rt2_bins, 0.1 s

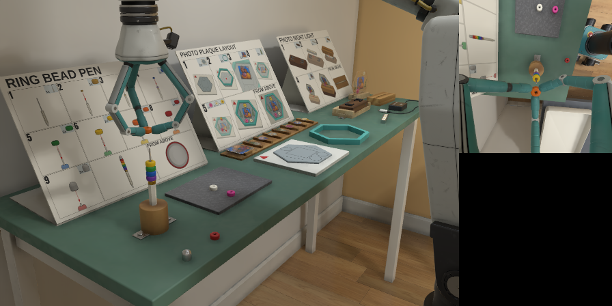R 482 236 165, 0 0 -100, -97 26 0, 14, tips 0 -13 166, 12 6 167, -12 6 167. Camera -145 643 410, 68 -65 -34, -70 -72 0

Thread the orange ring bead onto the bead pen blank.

0 128 128 128 128 128 128 255 128 128 128 128 128 128 128 128 128
